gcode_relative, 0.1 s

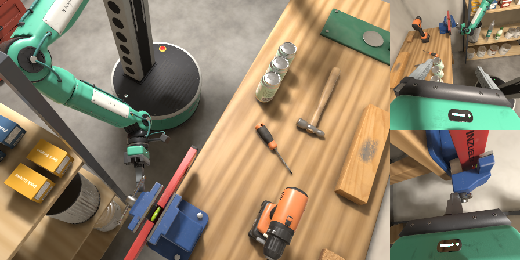R 451 -719 36, 57 -80 -15, 0 -18 98, 0. L 496 9 366, 0 -85 -53, -95 16 -25, 110. Camera 655 -833 937, -16 37 -91, 87 49 5

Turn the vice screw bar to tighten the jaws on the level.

T1 G91 G1 X0.8 Y-11.9 Z15.4 A0.0 B0.0 C0.0 S0.2
T2 G91 G1 X0.5 Y-0.6 Z-0.2
